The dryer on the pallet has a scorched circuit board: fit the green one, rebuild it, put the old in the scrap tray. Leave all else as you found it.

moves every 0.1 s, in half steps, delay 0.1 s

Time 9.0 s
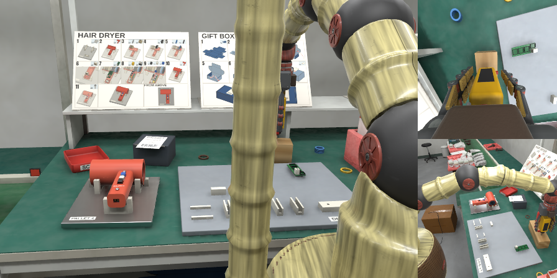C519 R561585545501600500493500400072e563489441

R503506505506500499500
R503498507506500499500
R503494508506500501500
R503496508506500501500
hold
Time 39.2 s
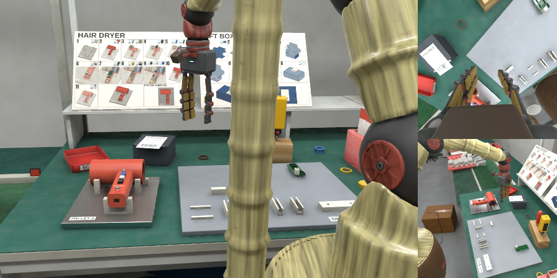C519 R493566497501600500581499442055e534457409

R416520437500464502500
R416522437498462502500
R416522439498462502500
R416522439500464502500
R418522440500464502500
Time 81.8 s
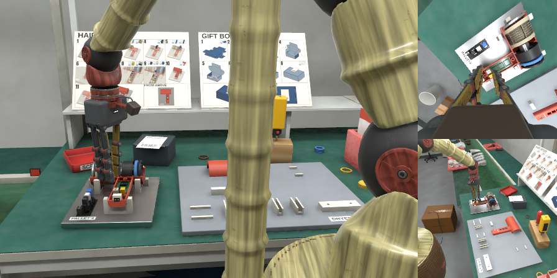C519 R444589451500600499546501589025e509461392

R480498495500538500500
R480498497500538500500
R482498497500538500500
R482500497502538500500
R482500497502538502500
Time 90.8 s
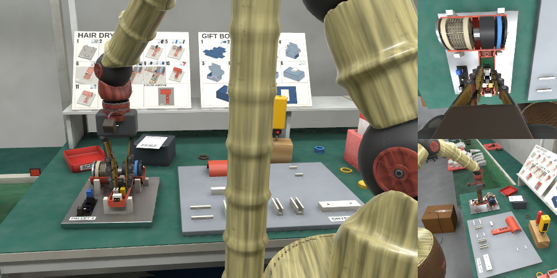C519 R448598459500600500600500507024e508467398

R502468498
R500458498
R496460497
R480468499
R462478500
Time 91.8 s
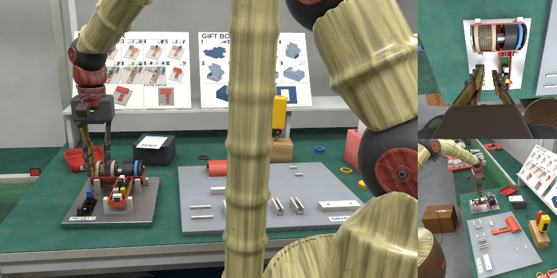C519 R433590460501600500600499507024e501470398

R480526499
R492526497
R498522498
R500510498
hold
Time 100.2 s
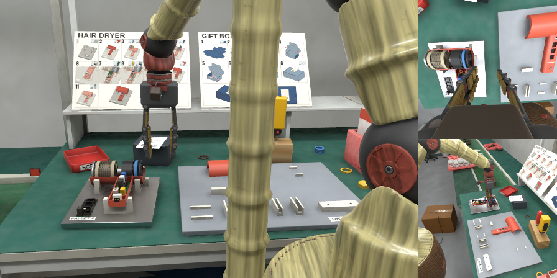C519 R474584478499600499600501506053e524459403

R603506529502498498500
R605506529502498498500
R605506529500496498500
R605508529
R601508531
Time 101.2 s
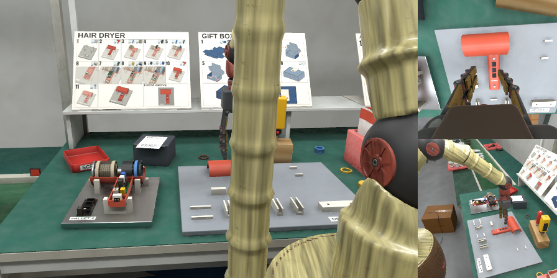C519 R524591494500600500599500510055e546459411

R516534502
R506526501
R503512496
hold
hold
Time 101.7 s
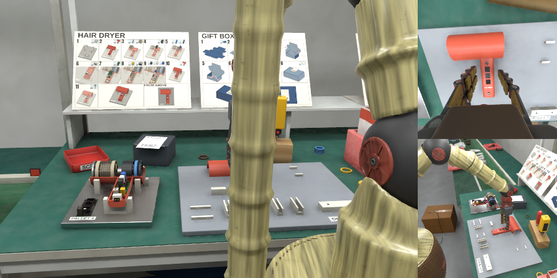C519 R528600495500600500600500510055e547464415

hold
R502498498
hold
hold
R500496498
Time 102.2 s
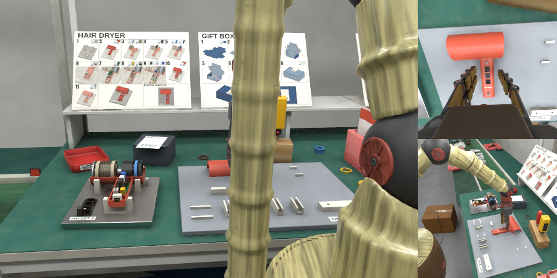C519 R528600495500600500600500510055e547464415

hold
hold
R502508500500498500500
R502522502
R502530502498498502500
R502528500
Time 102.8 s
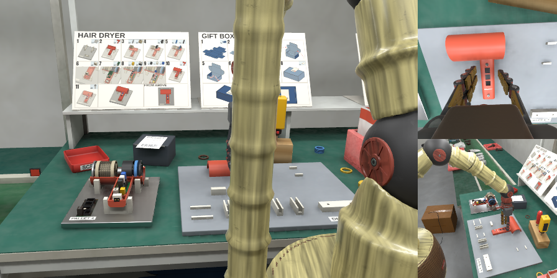C519 R528602496500600500599500511055e547465417

R503524496
R501520496
R501510496
hold
R502496498
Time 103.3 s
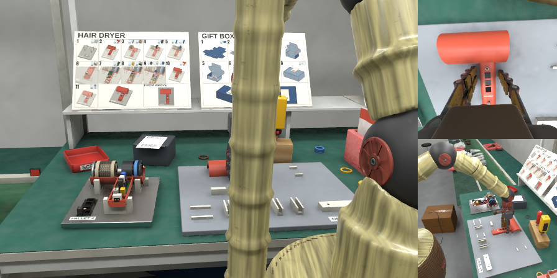C519 R528609496500600499599500511055e546469420

R503496496502500500477
hold
hold
hold
hold
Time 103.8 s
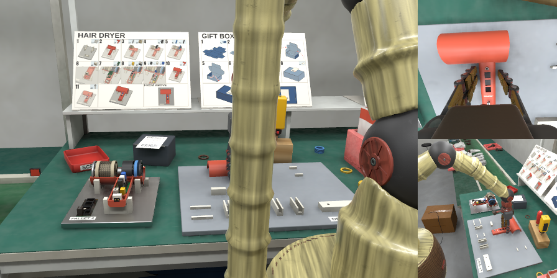C519 R528609496500600500599500511052e546469419

hold
hold
hold
hold
hold
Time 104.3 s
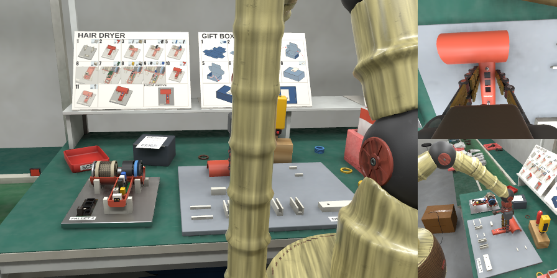C519 R528609496500600500599500511041e546469419

R502482498
R500464498
R495444495
R485434490
R466432483
R447438476
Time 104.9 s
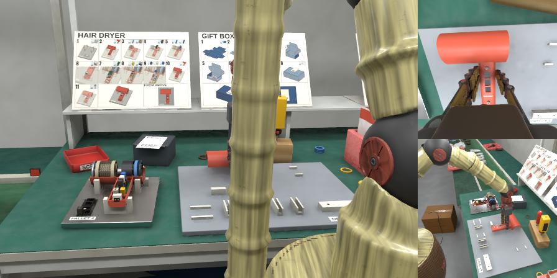C519 R527599495500600500599500511041e546463415

R428450467498502500500
R414462463
R407474458498502500500
R405480458500504502500
R405482456
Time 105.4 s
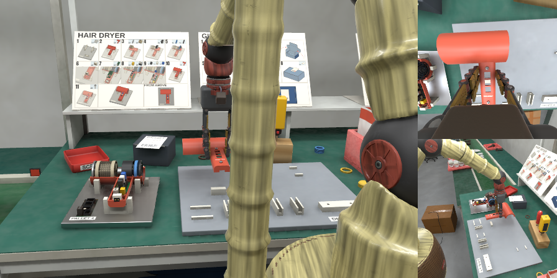C519 R506588487501600500599499510041e538458407

R405484456500502502500
R405486456
R405490458500502502500
R407492458
R411494459500502502500
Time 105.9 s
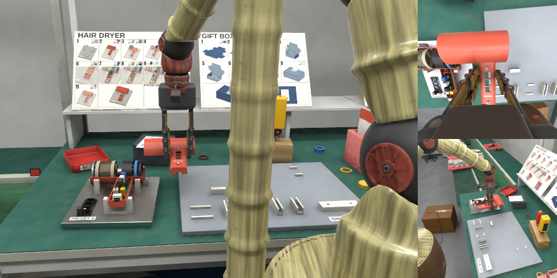C519 R480585476501600500600499508041e527457401

R424498465
R440498471500502502500
R456498480
R472496484
R487496492
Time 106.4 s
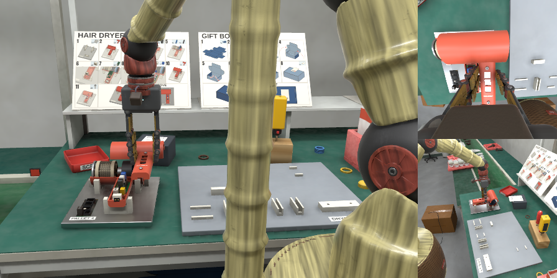C519 R461585468500600500600500506041e518459398

hold
hold
hold
R503496496
hold
hold
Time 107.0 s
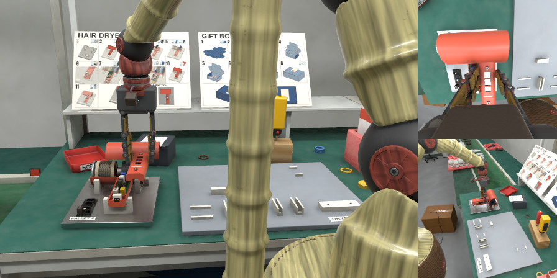C519 R459585467500600500600500506041e517460398

hold
hold
R488496498
R474498496
R462498497
R456502496
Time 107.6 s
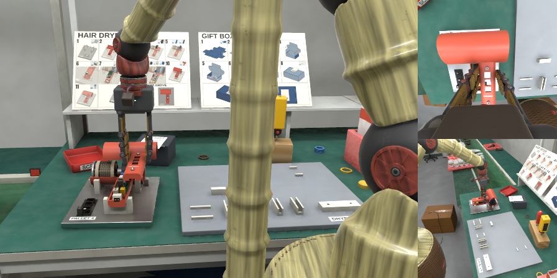C519 R456585467500600500600500506041e515461399

R462506495
R477514495
R490522497500502502500
R498526498
R502526498
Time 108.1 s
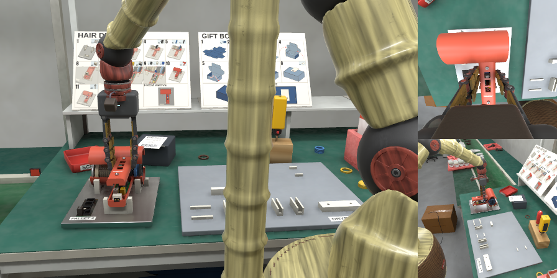C519 R448589467500600500600500506041e510465400

R502520498
R503510496
hold
hold
hold
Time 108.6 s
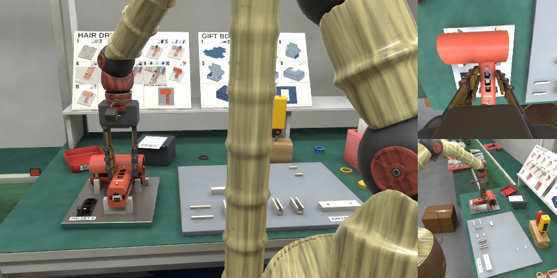C519 R448594467500600500600500505041e509468402

hold
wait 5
R502498498
R502500498
R502502498
R503504496
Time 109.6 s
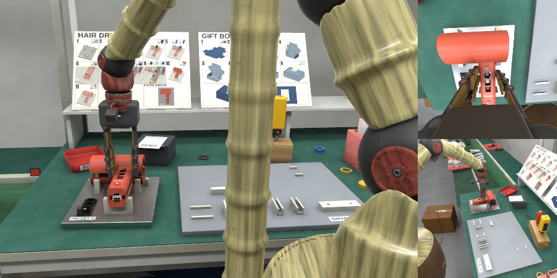C519 R448595467500600500600500505041e508468402

R503504496
R503504496
R502504498
R502504498
R502502498
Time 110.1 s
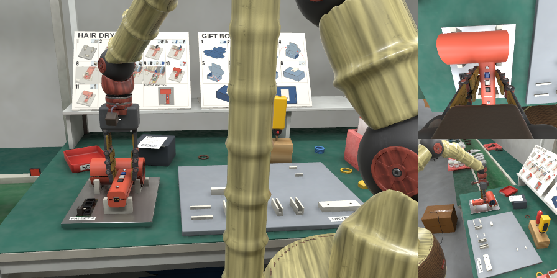C519 R448597467500600499600500505041e508469402

R502500498
R503500496
hold
R502496498500500500500
hold
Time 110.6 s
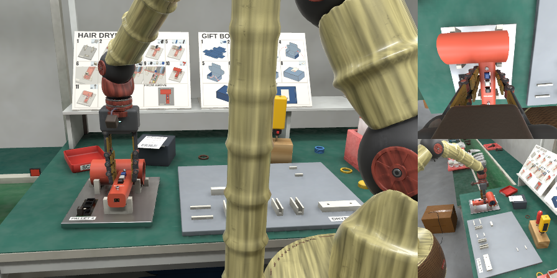C519 R448598467500600500600500505041e508469402

hold
hold
hold
hold
R503496496500500500513
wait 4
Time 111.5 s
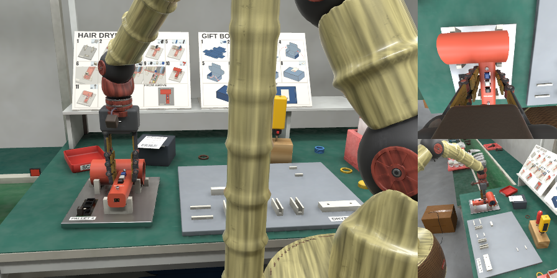C519 R448598467500600500600500505042e508469402

hold
hold
hold
R500480498
R502462498
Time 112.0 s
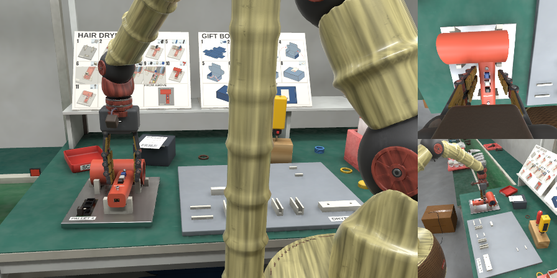C519 R448598467500600500600500505054e508469402

R504448499
R508448499500498500518
R519450511500494500500
R535458521498488500500
R557462539500480500500
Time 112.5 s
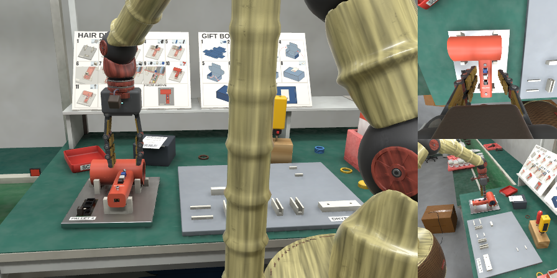C519 R450586468500600500600500509054e511464400

R576464549500472500500
R587464555500468500500
R589464557500468498500
R589464557502468498500
R587466557502468498500
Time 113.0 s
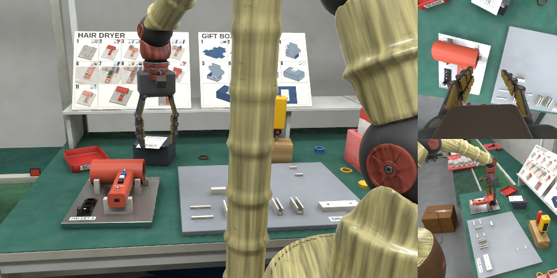C519 R471577483499600499594501535072e522460404

R589466557500468498500
R589466557500468498500
R588466559500468500500
R588464559502468500500
R589464557502468498500
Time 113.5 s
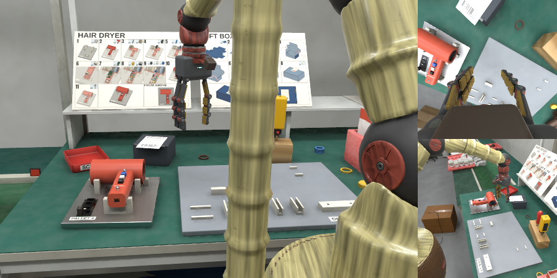C519 R494569499499600499579501561072e533459409

R589464557502468498500
R589466557500468498500
R588466559500468498500
R588466559502468498500
R589466557502468498500
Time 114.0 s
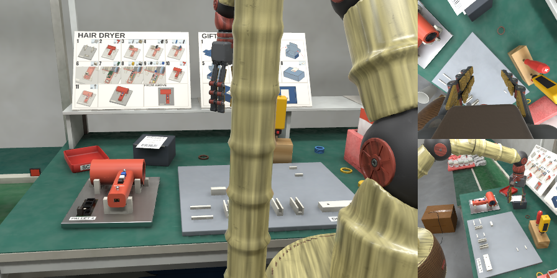C519 R518560515500600499557501582072e543461417

R589466555502470500500
R589466557502470500500
R588470559502468498500
R588476559502468498500
R587484557500470498500
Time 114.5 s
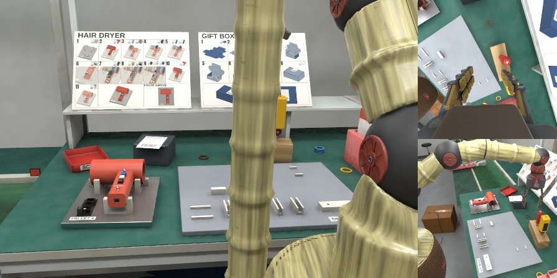C519 R539553530499600499533501594072e553467426

R583490552500472498500
R571496543502476500500
R552498530502480500500
R532504517502488498500
R515508506
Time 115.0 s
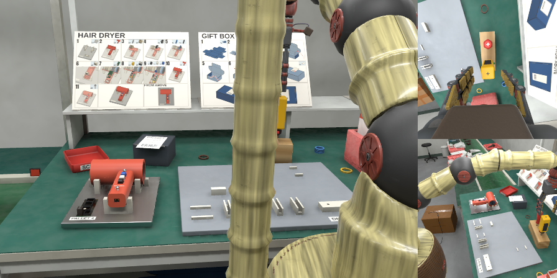C519 R560551544500600499508501600072e562481438

R506506499
R503500496502500500500
hold
hold
hold
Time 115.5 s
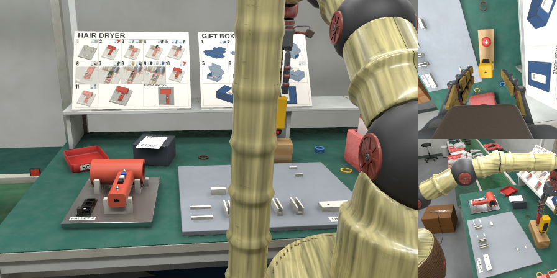C519 R561553545500600500507500600072e563483439

hold
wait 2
R503496494
R503502492
R506516489502500502500
R506534487
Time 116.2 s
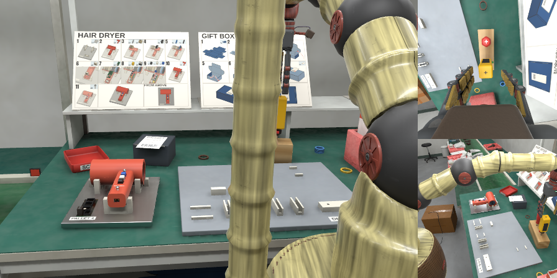C519 R561554545500600500507500600072e563482439

R506550489
R503562492
R503570494
R501572496
R501574496
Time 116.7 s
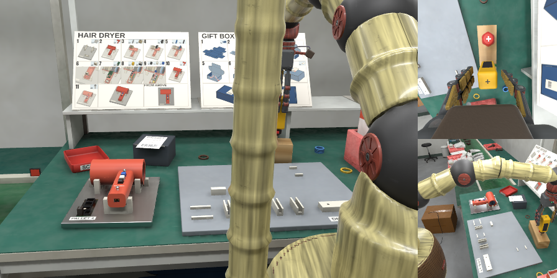C519 R561570544499600500507500600072e563483438

R501568496
R501560496
R501544494
R501526492
R501512490500500502500
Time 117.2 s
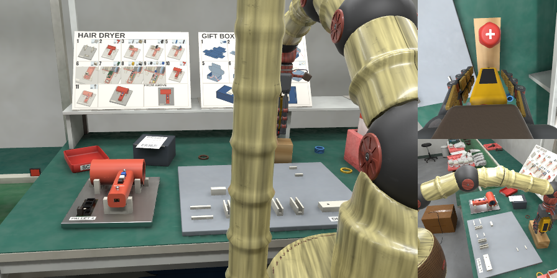C519 R561587544499600500507500600072e563489441

R502502486496500501500
R502498484494500501500
R501498482494500501500
R500498486496500499500
R501494492
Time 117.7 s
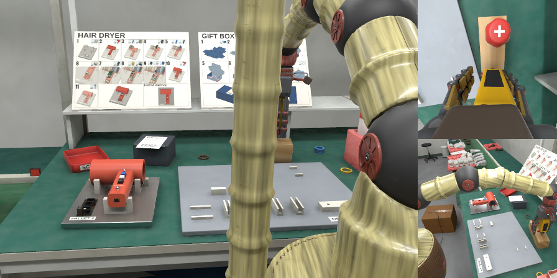C519 R561588541498600497507504600072e563489441

R502492498
R503486505504500501500
R503480508506500501500
R503478508506500499500
R503478508506500499500
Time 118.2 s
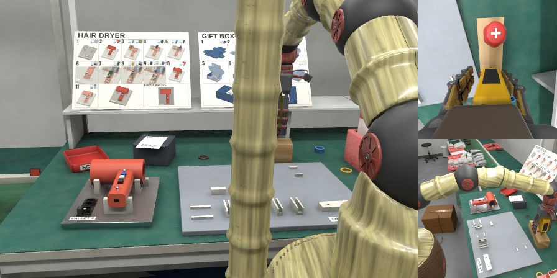C519 R561585542499600499507501600072e563489441

R501480504
R502484500
hold
hold
R503496496500500500460
R503496496500500500460
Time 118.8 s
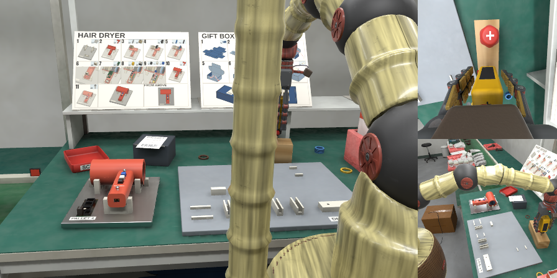C519 R561582544499600501507499600072e563487440

R503496496500500500460
hold
R503496496502500500460
R501496496502500500460
R501496494500500500460
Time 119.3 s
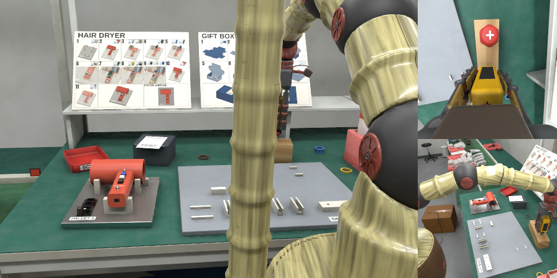C519 R561582544499600501507499600048e563487440

R501496496500500502460
R503496494500500502490
R501496494500500500490
R501496494500500500490
hold
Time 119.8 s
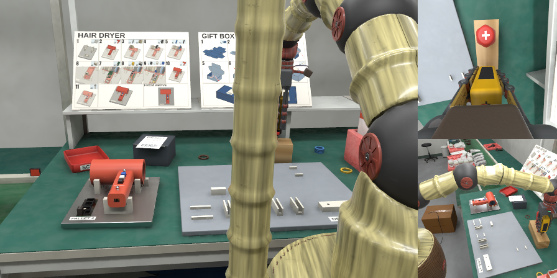C519 R561582544499600501507499600041e563487440

hold
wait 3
R503482494
R503464494
R503438496
R501420496500498500500
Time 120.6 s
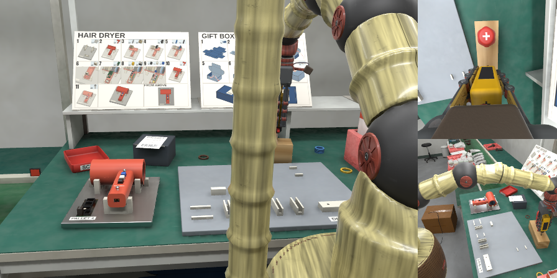C519 R561579544499600501507499600041e563486439

R501414496
R501420496
R493430491498498500500
R482436481
R465448465500498500500
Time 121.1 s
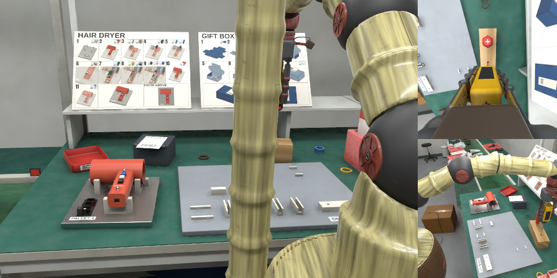C519 R560559543499600501505499600041e563480437

R451454450500498500500
R434466438
R427476433500498500500
R423486430498496500500
R421490430
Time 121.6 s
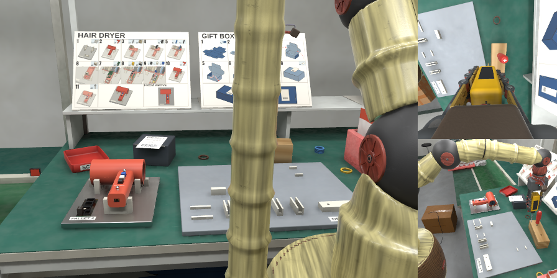C519 R543551529500600501504499600041e556465425

R421494432498498502500
R419494432
R417494433500498502500
R416494435498496500500
R414494437
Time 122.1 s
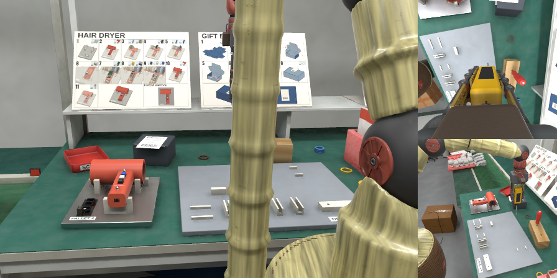C519 R521551511500600501501499600041e547455412

R412494441498498502500
R411496445500498502500
R411494447500498502500
R408494448500498502500
R408494448500496502500
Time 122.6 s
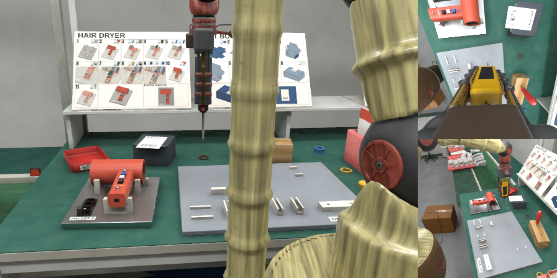C519 R496551497500600500499500600041e538452404

R408496448
R408496448498498500500
R408494448498498500500
R408494448
R410494451500498502500
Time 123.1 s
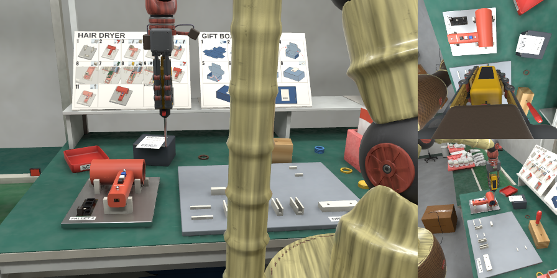C519 R471551484501600500497500600041e527452399

R414496451
R425500457500498502500
R438504465500498502500
R457510476500498502500
R472518482
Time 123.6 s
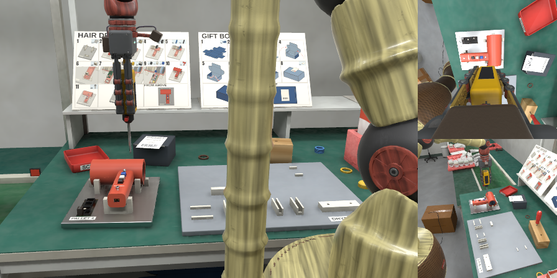C519 R450553473500600500495500600041e518455396

R488522488
R497518493
R503510496
hold
hold
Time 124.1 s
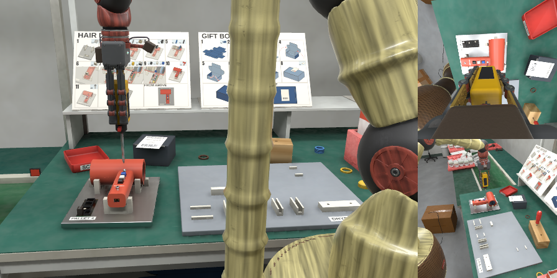C519 R447559472500600500495500600041e515457397

R503492496
hold
hold
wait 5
R503504496
R505516497
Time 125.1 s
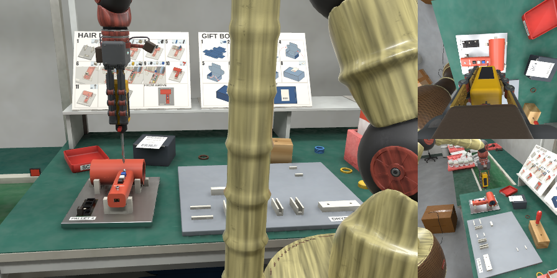C519 R447558472500600500495500600041e515457396

R505518497
R502512498
R502504498
R503498496
hold
